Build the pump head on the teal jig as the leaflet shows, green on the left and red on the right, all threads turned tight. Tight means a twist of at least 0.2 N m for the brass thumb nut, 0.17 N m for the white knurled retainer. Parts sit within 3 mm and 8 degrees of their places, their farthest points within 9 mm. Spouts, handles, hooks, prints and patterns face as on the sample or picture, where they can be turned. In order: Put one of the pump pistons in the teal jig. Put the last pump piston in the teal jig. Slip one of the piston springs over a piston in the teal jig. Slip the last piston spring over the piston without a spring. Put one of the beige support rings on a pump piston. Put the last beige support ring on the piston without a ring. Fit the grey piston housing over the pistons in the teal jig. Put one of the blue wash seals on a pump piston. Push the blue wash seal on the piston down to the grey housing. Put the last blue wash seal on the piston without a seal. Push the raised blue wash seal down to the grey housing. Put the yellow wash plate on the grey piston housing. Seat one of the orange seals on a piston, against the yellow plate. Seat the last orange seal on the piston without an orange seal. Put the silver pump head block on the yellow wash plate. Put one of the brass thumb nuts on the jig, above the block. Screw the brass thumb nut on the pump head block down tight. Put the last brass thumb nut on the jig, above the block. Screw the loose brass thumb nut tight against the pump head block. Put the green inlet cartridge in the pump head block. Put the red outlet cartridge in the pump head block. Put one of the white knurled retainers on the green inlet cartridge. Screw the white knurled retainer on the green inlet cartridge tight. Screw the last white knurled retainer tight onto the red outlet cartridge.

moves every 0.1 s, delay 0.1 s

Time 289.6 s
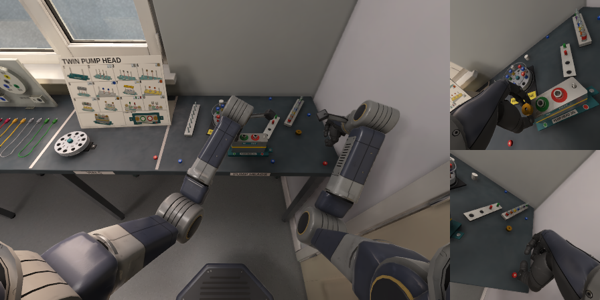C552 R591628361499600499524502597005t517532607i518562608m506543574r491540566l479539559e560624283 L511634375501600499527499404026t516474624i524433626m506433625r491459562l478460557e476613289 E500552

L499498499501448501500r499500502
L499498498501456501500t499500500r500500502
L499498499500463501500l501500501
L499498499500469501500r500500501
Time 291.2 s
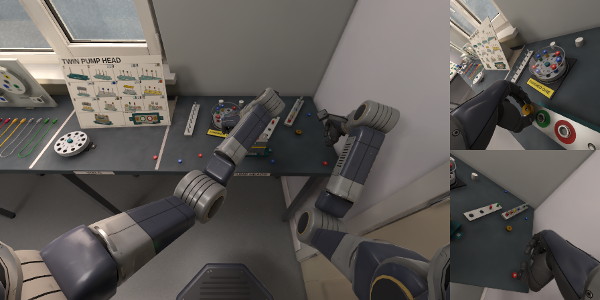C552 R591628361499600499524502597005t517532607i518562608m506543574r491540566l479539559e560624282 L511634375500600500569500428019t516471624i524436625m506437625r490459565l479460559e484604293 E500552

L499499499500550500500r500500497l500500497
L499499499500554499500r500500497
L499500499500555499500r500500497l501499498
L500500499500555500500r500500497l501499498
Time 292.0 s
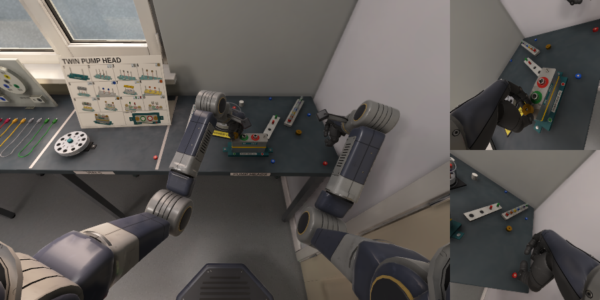C552 R592628361499600499524501597005t517532607i518562608m506543574r491540566l479539559e560624282 L511634375499600499433499425019t516470624i524437625m507437625r490459559l479459553e467615291 E500552

L500499498500513499500
hold
Lt496489497m500504498r499499499l500499499
Lt497491498i500503499
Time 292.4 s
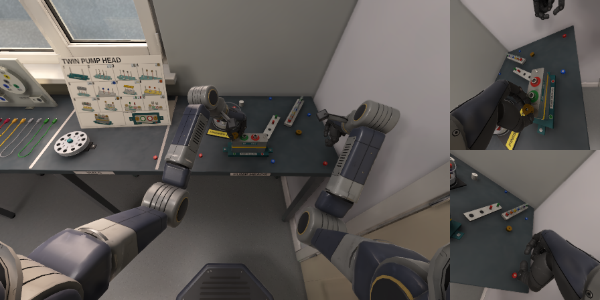C552 R592628361499600499524501597005t517532607i518562608m506543574r491540566l479539559e560624282 L511634375500600500419500441019t517471624i524437625m506438625r490458557l479459552e464613295 E500552

Lt499497499i500501499m500501499r500499500
L500499499500497500500t501501500i500499500m500499500r501501500l500501501
L500499499500479500500t501502500i500498500m500498500
L500500498500459501500t501502500i500497500m500498500e512512482
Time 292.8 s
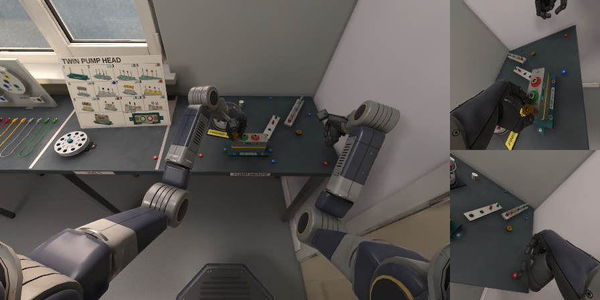C552 R592628361499600499524502597005t517532607i518562608m506543574r491540566l479539559e560624282 L511634375500600499423500436021t517472625i524436625m506436625r491458556l478459552e465613295 E500552

L500500498500448501500i500498500
L499499499501445501500
L498499500501445501500
L499499500501444501500
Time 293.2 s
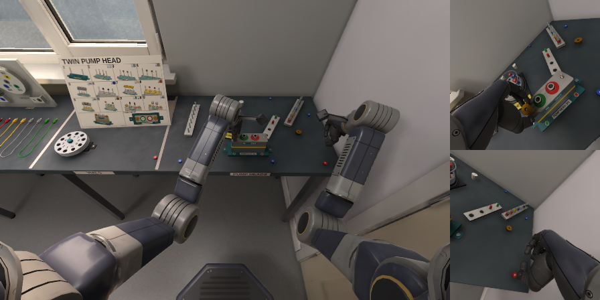C552 R591628361499600499524502597005t517532607i518562608m506543574r491540566l479539559e560624283 L511634375501600499498499400025t517474624i524433625m506434625r491459556l478459552e473616288 E500552

L499499500501444501500
L498498499501445501500
L498497499501453501500m500499500r500500501
L499498499500461501500t499500500r500500502l501500501
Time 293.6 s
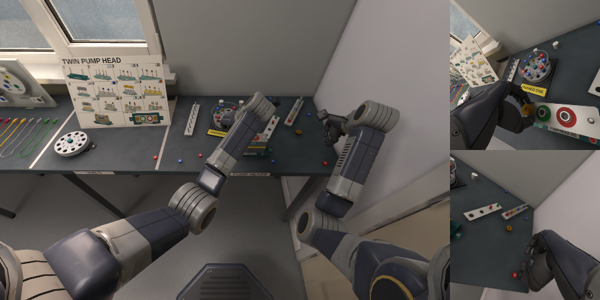C552 R591628361499600499524502597005t517532607i518562608m506543574r491540566l479539559e560624282 L511634375501600500564499423025t517474624i524433625m506434625r491459556l478459552e482608291 E500552

L499499499500465501500t498498500i500501500m500502500r499501506l501501506
L498498498500476501500t498495500i500504500m500505500r499501509l501501507
L498498498t499495500m500505500
L498500499500509499500t499500500i500504501m500500499
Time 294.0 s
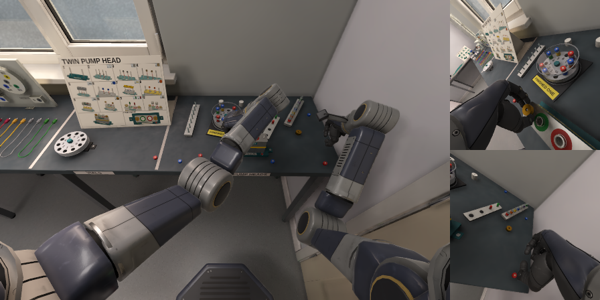C552 R591628361499600499524502597005t517532607i518562608m506543574r491540566l479539559e559624282 L511634375500600500590500456021t516472625i524436625m507436626r490460564l479461558e490591298 E500552

L499500499500525499500t499497499i499500500m500502499
L499500498500534500500t500493498i499502499m500504498r500500499
L499500498500541500500t500488497i499504498m500506498r500500497l500500497
L499500499500548499500
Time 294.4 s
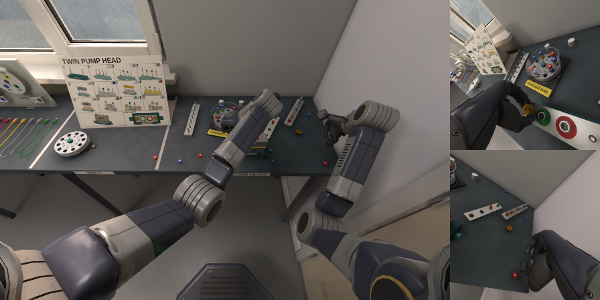C552 R591628361499600499524502597005t517532607i518562608m506543574r491540566l479539559e560624282 L511634375500600500567500425020t516471624i523436625m506437625r490460566l479461559e486602293 E500552

L499500499500553499500i500505499r500500497
L500500499500555499500t498489497r500500497l501499498
L500499499500555499500t496489497i499506498m500505499l501499498
L501499499500555499500r500500497l501499498
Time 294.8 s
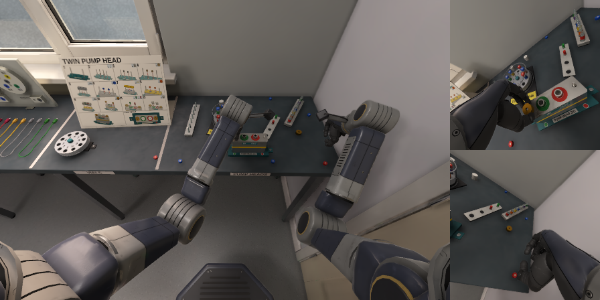C552 R592628361499600499524501597005t517532607i518562608m506543574r491540566l479539559e560624283 L511634375500600499495499400018t519470624i524436626m506438625r490460562l479460556e474615288 E500552

L501500499500555499500t493489497i499507498m500504499l500500498
L499499499500555500500i500505499m500506498r500499497l500500498
L498499499500541499500
L497499500500519499500t491489497i500501500r500499498l500499498
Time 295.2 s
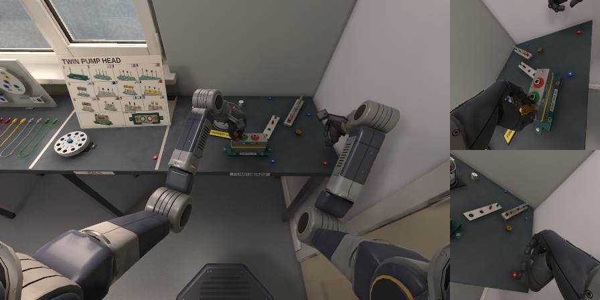C552 R591628361499600499524501597005t517532607i518562608m506543574r491540566l479539559e560624283 L511634375500600500422500437016t521469624i524439625m506437626r490459558l479459553e466613294 E500552

hold
L498499500500501500500
Lr500499499l500499499
Lt493491497
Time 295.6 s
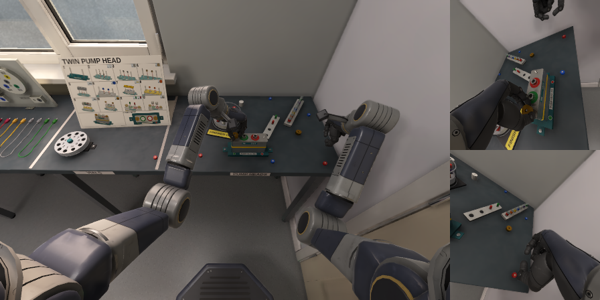C552 R591628361499600499524501597005t517532607i518562608m506543574r491540566l479539559e560624283 L511634375500600500419500441016t521469625i524438625m506437626r490459557l478459552e465613295 E500552

Lt495495499i500501500m500503499
Lt500501500i500499500m500499500r500501501l500501501
L498500500500488501500t499502500i500498500m500498500
L498500500500471501500t499503500i500497500m500497500
L499500499500461501500t498503500i500496500m500496500
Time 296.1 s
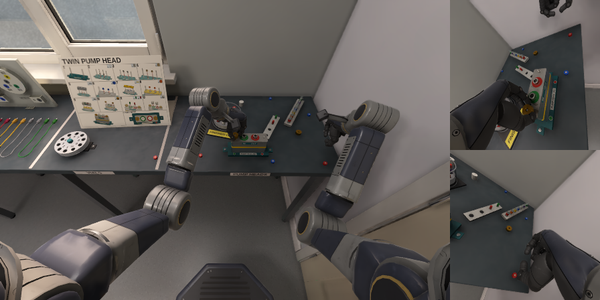C552 R592628361499600499524502597005t517532607i518562608m506543574r491540566l479539559e560624282 L511634375500600500433500426021t522472625i524436625m506435626r490459557l478459552e466615292 E500552

L499500498500458500500t497505500i500495500m500495500r500500502l500500501
L500499498500458500500t496503500l501501504
L500499499500458501500t496502499r500500504l500500503
L500499500500458501500t496500499r500500504l501502505
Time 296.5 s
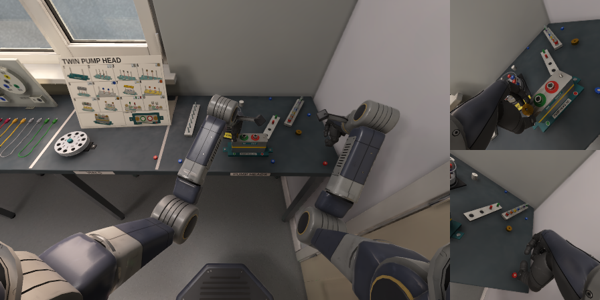C552 R592628361499600499524501597005t517532607i518562608m506543574r491540566l479539559e560624282 L511634375501600500489500401030t518476625i524431625m506430626r490460560l478459555e472616288 E500552

L499500499500458501500t497500500
L499499499500469501500r500500502
L499498499501485500500r500500502l500500502
hold
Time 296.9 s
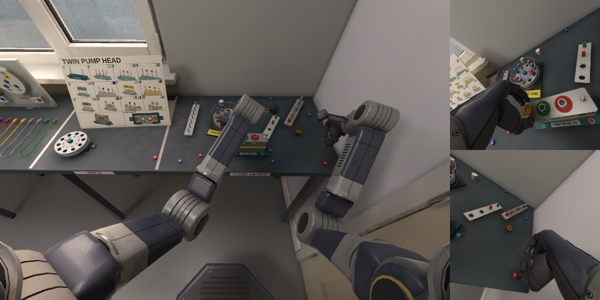C552 R591628361499600499524502597005t517532607i518562608m506543574r491540566l479539559e559624282 L511634375500600500533500406030t515476624i524431625m506430626r490460564l479461559e478612289 E500552

L499500498500500500500r500500502
hold
hold
L498500499t500495500i500504500m500506499
L496500499
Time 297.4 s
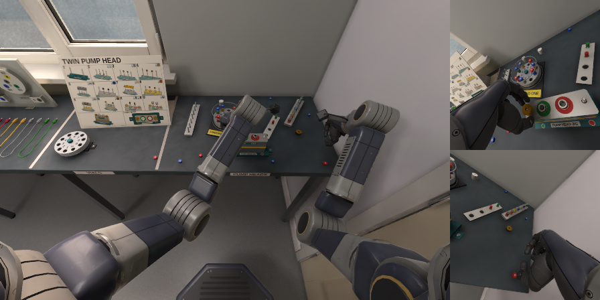C552 R591628361499600499524502597005t517532607i518562608m506543574r491540566l479539559e560624282 L511634375500600500533500406030t515475625i524431625m506430626r490460565l478461560e478612289 E500552

Lt500495500i500505500m500506500
Lt500500499i500505500m500505500
Li500505500m500505500
Li500499500m500503500
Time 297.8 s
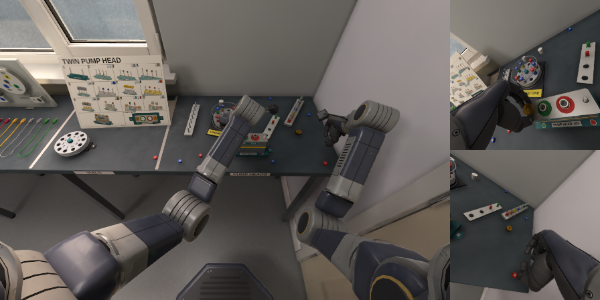C552 R591628361499600499524502597005t517532607i518562608m506543574r491540566l479539559e560624282 L510634375500600500533500406021t515472625i524435626m506437626r490460565l478461560e478613288 E500552

Lt501486497i499506498m500505498r500500499l501500499
Lt503472492i498512496m500510495r500500497l501500497
Lt503472490i498513495m500511494
Lt502476492i498513496m500510495r500500497l501500497
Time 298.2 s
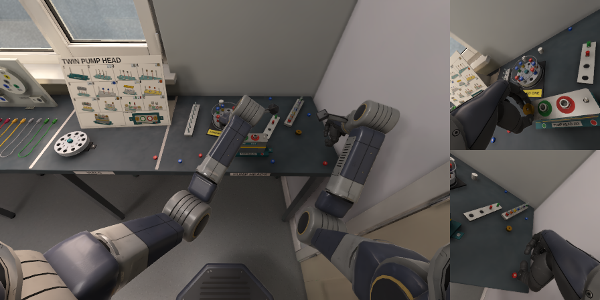C552 R591628361499600499524501597005t517532607i518562608m506543574r491540566l479539559e560624283 L510634375500600500533500406017t515470624i524436625m506440625r491460563l479461558e478613288 E500552

Lr500500497l501500497
L500499499
Lr499500497l500500498
Lt503475490i497513495l500500498
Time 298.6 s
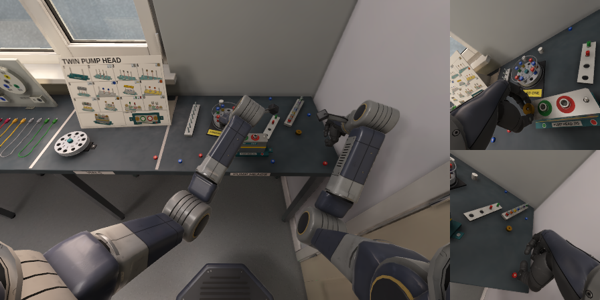C552 R592628361499600499524502597005t517532607i518562608m506543574r491540566l479539559e560624282 L510634375500600500533500406017t515470624i525437625m506440625r490460559l479461554e478613288 E500552

L500499499500501500500t503472488i497515494m499511494r500499497
L500499499500505500500t504469487i497517494m499513494r500499498l500499498
L499499500500509500500t504468486i497518493m499514493
L499499500500512500500r499499499
L499499500500512499500l500499499
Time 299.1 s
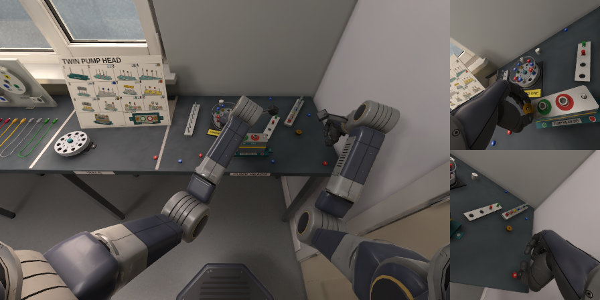C552 R592628361499600499524501597005t517532607i518562608m506543574r491540566l479539559e560624283 L510634375500600500525500403016t516469624i525436625m505441624r490459557l479460552e476614288 E500552

L500499500500512499500
L500499500500512500500m500512494r500498499l500499499
L501499500500512500500
L501499500500512500500
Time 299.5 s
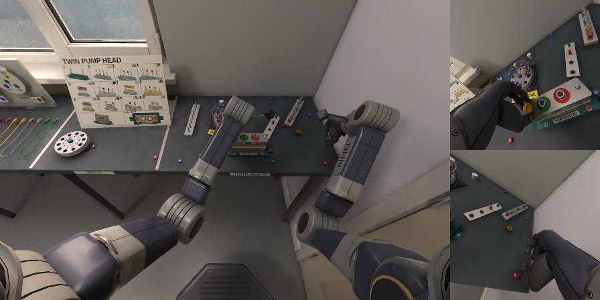C552 R592628361499600499524501597005t517532607i518562608m506543574r491540566l479539559e560624283 L510634375500600500507500400015t519469624i524436625m505442624r490458556l478459551e474616288 E500552

L502499500500512499500t498468486
L503499499500512499500
L503499499501512500500
L504499499501512500500
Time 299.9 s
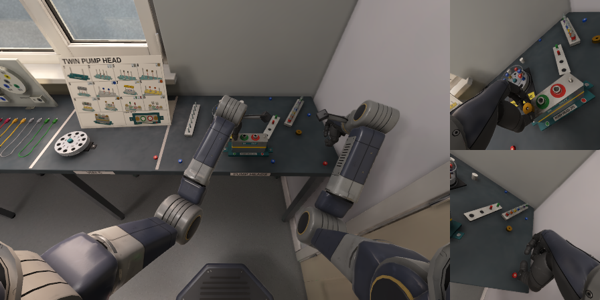C552 R592628361499600499524501597005t517532607i518562608m506543574r491540566l479539559e560624283 L510634375500600499492499400015t520469624i524436625m505442624r490457556l478458551e472616288 E500552

L504499498500513499500t495468486
L505499498500513499500
L505499498500513499500
L506499497500512499500
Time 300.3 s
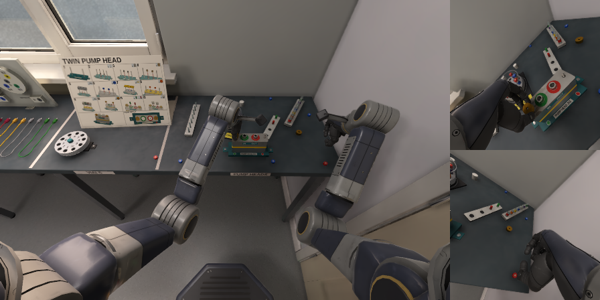C552 R592628361500600499524501597005t517532607i518562608m506543574r491540566l479539559e560624282 L511634375500600500474500404015t520469624i524436625m505442624r490457556l478458551e470617288 E500552

L506499497500508500500t494468486m501511495
hold
Lt493468486
hold
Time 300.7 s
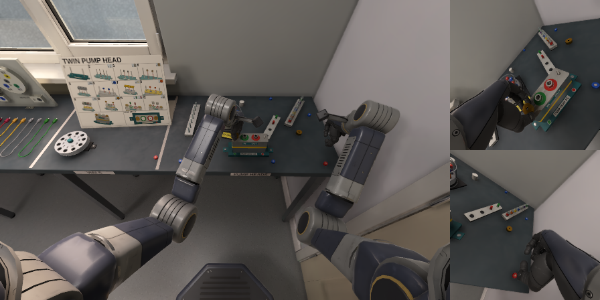C552 R592628361500600499524501597005t517532607i518562608m506543574r491540566l479539559e560624282 L511634375500600500466500406015t520469624i524436625m505441625r490457556l478458551e470617288 E500552

L505499497t495476491i498514496m500509496
L503499498t498491498i499505499m500503499
L502499498t500501500i500499500m500499500
Lt500502500i500498500m500498500
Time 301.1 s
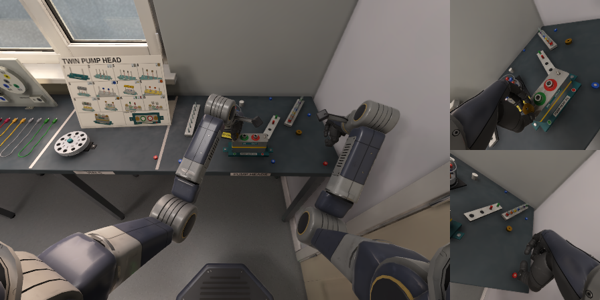C552 R592628361500600499524501597005t517532607i518562608m506543574r491540566l479539559e560624282 L510634375500600500466500406018t520471624i524436625m504441625r490457556l478458551e469617288 E500552

Lt500503500i500497500m500497500
L501500498t500503500i500496500m500497500
Lt498504500m501492500r500502504l500501504
Lt497503500m501492500r500501504l500501503
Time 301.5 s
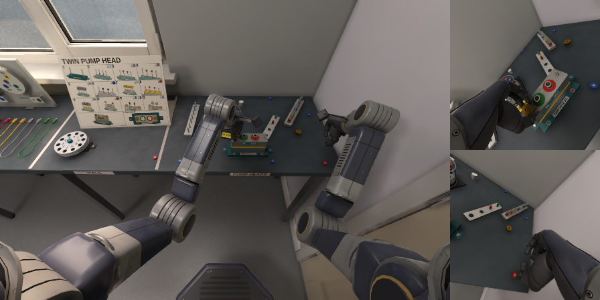C552 R592628361499600499524502597005t517532607i518562608m506543574r491540566l479539559e560624282 L511634375500600500465500406025t520474624i524432625m504436625r490457556l478459551e469617288 E500552

Lt496501500m502494500r500502507l501502506
Lm501499500r500500504l500500503
Lr500500503l500500503
L498499500t499500500r500500502l500500502
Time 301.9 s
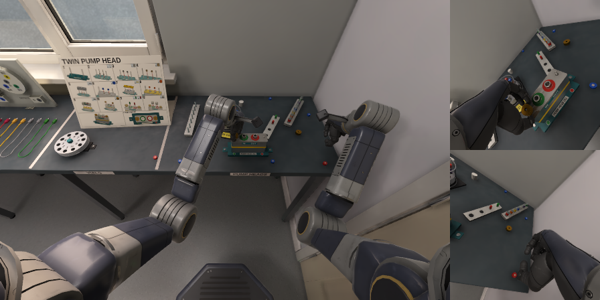C552 R591628361499600499524502597005t517532607i518562608m506543574r491540566l479539559e560624282 L511634375500600500465500406030t516476624i524431625m506430625r490459563l478460557e469617288 E500552

Lr500500502
L498499500
L498499499r500501501l501500501
Lr500501501
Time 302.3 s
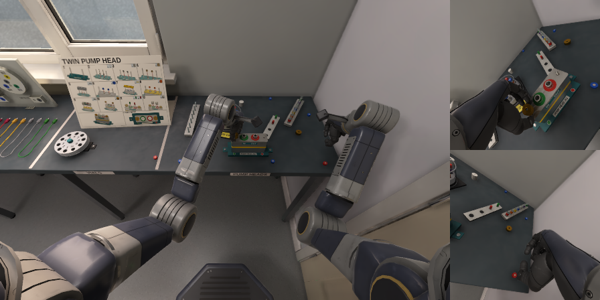C552 R591628361499600499524502597005t517532607i518562608m506543574r491540566l479539559e560624282 L510634375500600500465500406030t515476624i524431625m506430625r490459565l478460559e469617288 E500552

hold
L499499499500490500500r500500501
L499499499500472500500
L500499499500459500500l500501501
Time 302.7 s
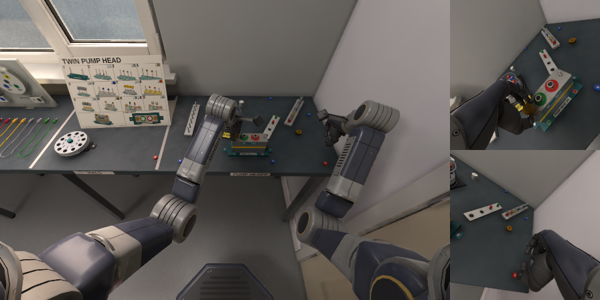C552 R592628361499600499524502597005t517532607i518562608m506543574r491540566l479539559e560624282 L510634375500600499483499401030t515476624i524431625m506430625r490460566l479460559e471617288 E500552

L500499499501454501500
L500499499501464501500
L500499499501482500500
hold
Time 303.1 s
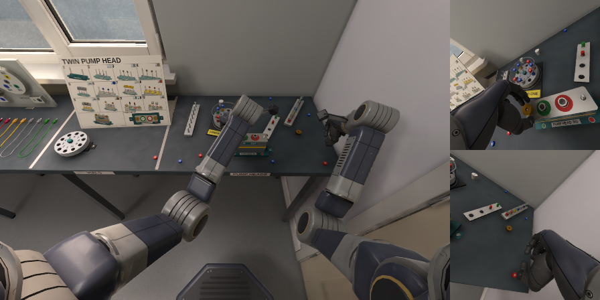C552 R591628361499600499524502597005t517532607i518562608m506543574r491540566l479539559e559624282 L510634375500600500531500405030t515476624i524431625m506430625r490460566l479461560e477613288 E500552

hold
hold
L499499499
hold
L500499499
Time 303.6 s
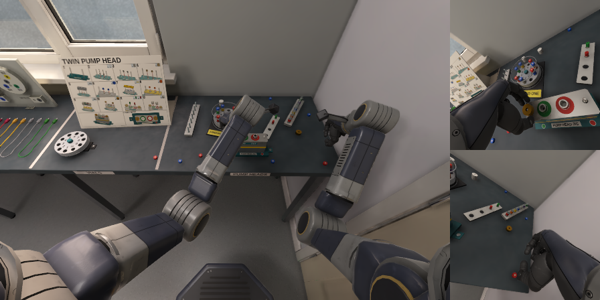C552 R591628361499600499524501597005t517532607i518562608m506543574r491540566l479539559e560624282 L510634375500600500533500406030t515476624i524431625m506430625r490460566l479461560e478612289 E500552

hold
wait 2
L498499498t500495500i500505500m500505500
L497500497
L497500498i500505500m500505500
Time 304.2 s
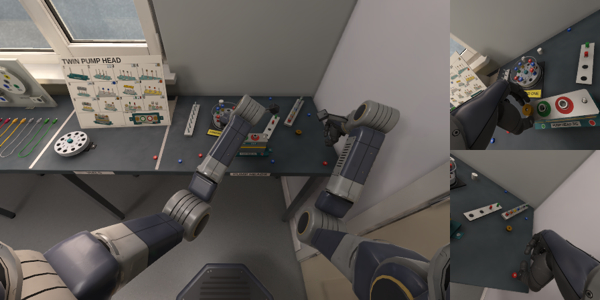C552 R591628361499600499524502597005t517532607i518562608m506543574r491540566l479539559e560624282 L510634375500600500533500405028t515475624i524432625m506431625r490460566l479461560e478613288 E500552

Li500505500m500505500
Lt500501500i499501500m500505500
Lm500505500
Lt500493499i499505499m500502499l500500499
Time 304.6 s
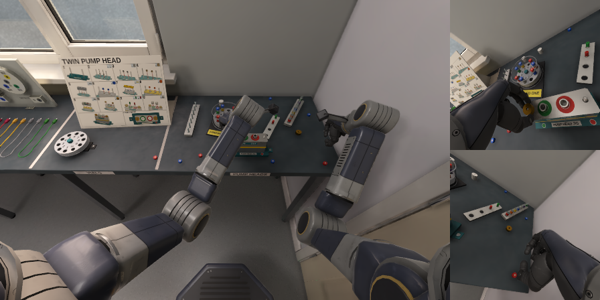C552 R591628361499600499524502597005t517532607i518562608m506543574r491540566l479539559e560624282 L510634375500600500533500405021t515473625i524435626m506439626r490460566l479461560e477613288 E500552

Lt501479494i499512497m500507496r500500497l501499498
Lt502473490i498515495m500510494l501500497
Lt502475491r500500497l501499497
Li497515495m499510496r500500497
L499499499r500500497l501500498
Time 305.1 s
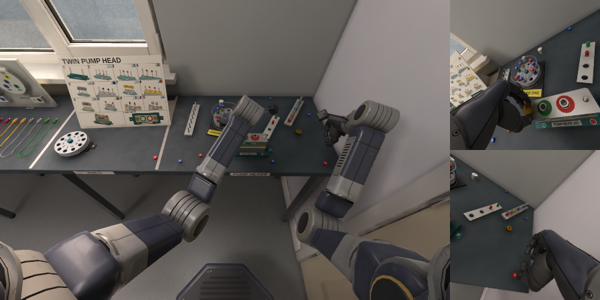C552 R591628361499600499524501597005t517532607i518562608m506543574r491540566l479539559e560624282 L510634375500600500533500405017t514470624i524437626m507440624r490460563l479461557e477613288 E500552

Lt504476491r500500497l500500498
hold
L499499499500501500500r500500497l500500498
L499499499500505500500
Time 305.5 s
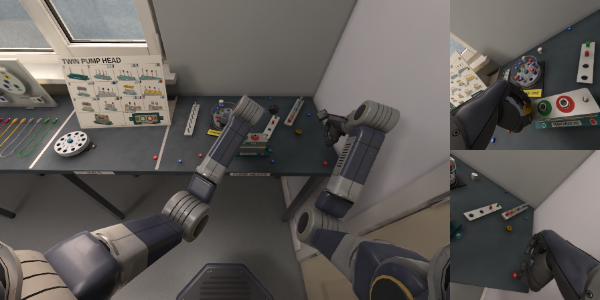C552 R591628361499600499524502597005t517532607i518562608m506543574r491540566l479539559e560624282 L510634375500600500533500405016t514470624i524437626m506440625r490460560l479460555e477613288 E500552

L499499499500509500500i497516495r500499497l500499498
L499499499500511500500
L499499499500512500500
L499499499500512500500i498517494r499499499l500499499
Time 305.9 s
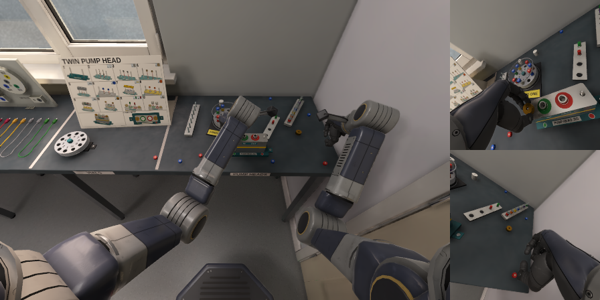C552 R591628361499600499524502597005t517532607i518562608m506543574r491540566l479539559e560624282 L510634375500600500522500402016t516470624i524436626m505440625r490459557l479460552e476614288 E500552

L500499500500511500500t501475491i498518494m500509496
L500499500500511499500t500471488i497520492m500510495r500498499l500499499
L501499499500512499500t500468486i497521492m500511495
L502499499500512500500t500466485i497522491
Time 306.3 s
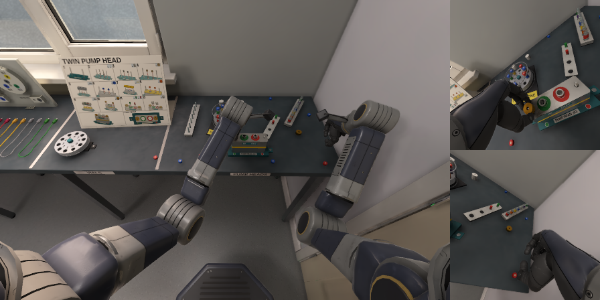C552 R592628361499600499524501597005t517532607i518562608m506543574r491540566l479539559e560624282 L510634375500600500505500400016t518470624i524436626m505442624r490458556l478458551e474616287 E500552

L503499499500512500500
L503499499500512499500t499467485
L504499499500513499500
L505499498500513500500
